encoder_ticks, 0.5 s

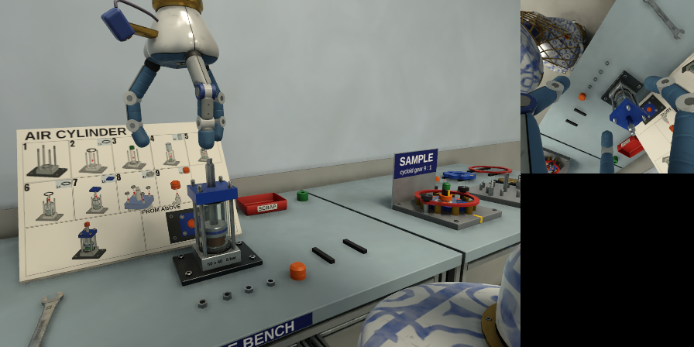R joints -6 10 30 98 -6 73 36, 407 220 1104, 1 0 -100, 100 3 1, 104, tips 0 -60 147, 52 30 146, -52 30 147. Torso joints 529. Base. Camera 25 334 1126, 85 -49 -20, -51 -86 -4
1982,2166,2393,3163,1984,2876,2454,104,0,-60,147,52,30,146,-52,30,147,529,0,0,2048

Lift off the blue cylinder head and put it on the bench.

2016,2240,2353,2974,1964,2998,2397,105,0,-61,147,52,30,146,-53,30,146,529,0,0,2048
